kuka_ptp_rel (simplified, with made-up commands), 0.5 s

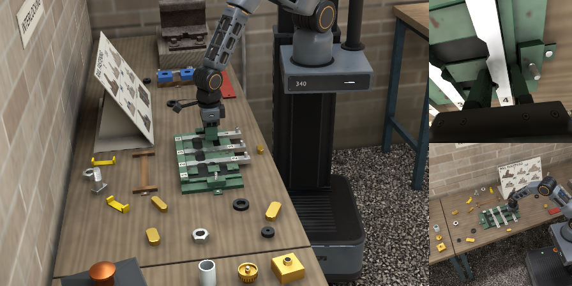R joints 46 52 92 1 36 34, 409 -355 33, 1 0 -100, -98 -17 -1, 32. Torso joints 541. Base. Camera 1962 -239 874, -87 -6 -49, -4 100 -4

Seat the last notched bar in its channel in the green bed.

PTP_REL {A1 0.68, A2 -7.34, A3 1.98, A4 -0.17, A5 5.57, A6 1.47}
